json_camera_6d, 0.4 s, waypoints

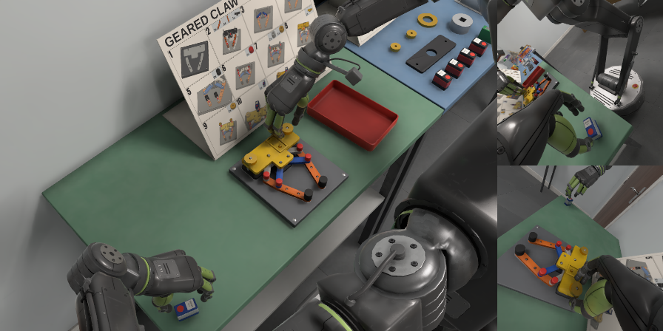R 86 -89 1093, 1 57 82, -80 50 -34, 32, tips 15 23 124, 24 71 126, 7 70 125, -10 40 66, -22 40 59. L -113 240 872, 1 58 81, -91 34 -23, 50, tips 15 -14 124, 24 -79 125, 6 -79 125, -10 -40 66, -21 -39 60. Base. Camera 915, 0 -57 -82
{"right": {"position": [0.086, -0.089, 1.093], "rotation": [0.605, 0.650, -0.459, -0.796, 0.502, -0.338], "gripper": 0.032, "thumb": [0.015, 0.023, 0.124], "index": [0.024, 0.071, 0.126], "middle": [0.007, 0.070, 0.125], "ring": [-0.010, 0.040, 0.066], "little": [-0.022, 0.040, 0.059]}, "left": {"position": [-0.113, 0.240, 0.872], "rotation": [0.410, 0.741, -0.532, -0.912, 0.337, -0.234], "gripper": 0.050, "thumb": [0.015, -0.014, 0.124], "index": [0.024, -0.079, 0.125], "middle": [0.006, -0.079, 0.125], "ring": [-0.010, -0.040, 0.066], "little": [-0.021, -0.039, 0.060]}, "base": [0.000, 0.000, 0.000]}

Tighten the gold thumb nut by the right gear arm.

{"right": {"position": [0.084, -0.088, 1.092], "rotation": [0.973, 0.185, -0.138, -0.230, 0.801, -0.553], "gripper": 0.033, "thumb": [0.015, 0.023, 0.124], "index": [0.024, 0.071, 0.126], "middle": [0.007, 0.070, 0.125], "ring": [-0.010, 0.040, 0.065], "little": [-0.022, 0.040, 0.060]}, "left": {"position": [-0.113, 0.241, 0.871], "rotation": [0.409, 0.742, -0.531, -0.913, 0.336, -0.233], "gripper": 0.050, "thumb": [0.015, -0.014, 0.124], "index": [0.023, -0.079, 0.125], "middle": [0.006, -0.079, 0.125], "ring": [-0.010, -0.040, 0.066], "little": [-0.021, -0.039, 0.060]}, "base": [0.000, 0.000, 0.000]}
